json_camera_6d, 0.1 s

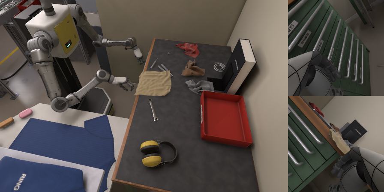R -118 -57 1291, 44 66 61, 90 -34 -28, 24, tips 15 31 134, 25 71 136, 7 71 136, -11 71 131. L -44 -359 1764, 19 52 83, -49 -68 54, 24, tips 15 -30 134, 25 -71 135, 7 -71 136, -11 -71 132. Base. Camera 1820, -1 -62 -78
{"right": {"position": [-0.118, -0.057, 1.291], "rotation": [-0.018, -0.666, 0.745, 0.899, -0.337, -0.280], "gripper": 0.024, "thumb": [0.015, 0.031, 0.134], "index": [0.025, 0.071, 0.136], "middle": [0.007, 0.071, 0.136], "ring": [-0.011, 0.071, 0.131]}, "left": {"position": [-0.044, -0.359, 1.764], "rotation": [-0.852, 0.507, -0.128, -0.489, -0.684, 0.542], "gripper": 0.024, "thumb": [0.015, -0.030, 0.134], "index": [0.025, -0.071, 0.135], "middle": [0.007, -0.071, 0.136], "ring": [-0.011, -0.071, 0.132]}, "base": [0.000, 0.000, 0.000]}

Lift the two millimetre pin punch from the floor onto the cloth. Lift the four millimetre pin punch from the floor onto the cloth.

{"right": {"position": [-0.101, -0.041, 1.336], "rotation": [-0.189, -0.563, 0.805, 0.926, -0.374, -0.045], "gripper": 0.024, "thumb": [0.015, 0.031, 0.134], "index": [0.025, 0.071, 0.136], "middle": [0.007, 0.071, 0.136], "ring": [-0.011, 0.071, 0.131]}, "left": {"position": [-0.044, -0.358, 1.764], "rotation": [-0.852, 0.507, -0.129, -0.489, -0.683, 0.543], "gripper": 0.025, "thumb": [0.015, -0.030, 0.134], "index": [0.025, -0.071, 0.136], "middle": [0.007, -0.071, 0.136], "ring": [-0.011, -0.071, 0.132]}, "base": [0.000, 0.000, 0.000]}
